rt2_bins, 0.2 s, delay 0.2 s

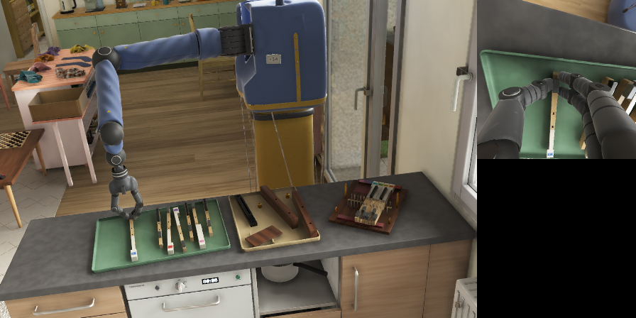R 643 -704 39, 0 3 -100, -22 98 3, 5, tips 0 -15 176, 15 11 178, -15 12 178. Base. Camera 2379 -223 1131, -89 -1 -45, 3 100 -8

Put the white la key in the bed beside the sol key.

0 128 128 140 128 128 128 255 128 128 128 128 128 128 128 128 128 128 128 128
